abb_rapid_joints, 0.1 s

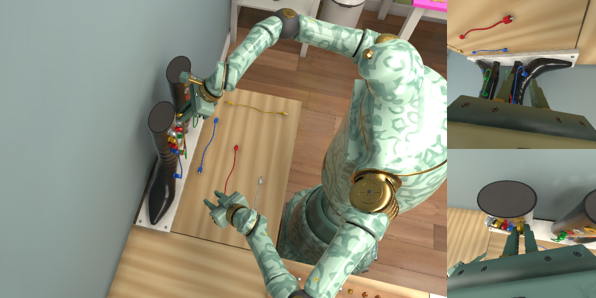R joints 103 9 -87 78 91 -85 78, 614 42 337, 57 21 -80, 35 -94 -1, 12. L joints 67 69 -93 122 23 -30 -113, 483 208 142, 67 -48 -57, 58 82 0, 34. Torso joints 340. Base. Camera 348 731 1459, 9 -47 -88, -97 -23 2
T_ROB_R: MoveAbsJ [102.7,8.8,-86.8,78.3,90.6,-84.7,77.8], vmax, fine, tool0;
T_ROB_R: g_MoveTo 12.4;
T_ROB_L: MoveAbsJ [67.4,68.6,-93.5,122.1,22.8,-29.5,-113.2], vmax, fine, tool0;
T_ROB_L: g_MoveTo 33.8;
Set_torso [340.3];
Set_base [0.0,0.0,0.0];

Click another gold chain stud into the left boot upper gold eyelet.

T_ROB_R: MoveAbsJ [102.3,8.0,-86.5,75.9,89.4,-83.5,76.0], vmax, fine, tool0;
T_ROB_R: g_MoveTo 0.0;
T_ROB_L: MoveAbsJ [67.5,68.4,-93.5,121.7,22.8,-29.2,-113.4], vmax, fine, tool0;
